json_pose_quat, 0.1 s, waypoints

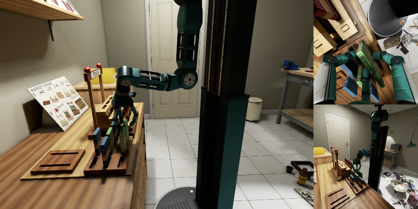R 362 -58 124, -1 1 -100, -27 96 1, 49, tips 0 -35 152, 25 15 152, -30 18 153. Base. Camera 418 712 472, -25 -91 -32, -96 28 -3
{"arm": {"position": [0.362, -0.058, 0.124], "rotation": [0.005, 0.135, -0.991, -0.005], "gripper": 0.049, "thumb": [0.000, -0.035, 0.152], "index": [0.025, 0.015, 0.152], "middle": [-0.030, 0.018, 0.153]}, "base": [0.000, 0.000, 0.000]}

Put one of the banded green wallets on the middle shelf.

{"arm": {"position": [0.362, -0.058, 0.125], "gripper": 0.036, "thumb": [0.000, -0.025, 0.152], "index": [0.017, 0.011, 0.152], "middle": [-0.022, 0.013, 0.152]}}
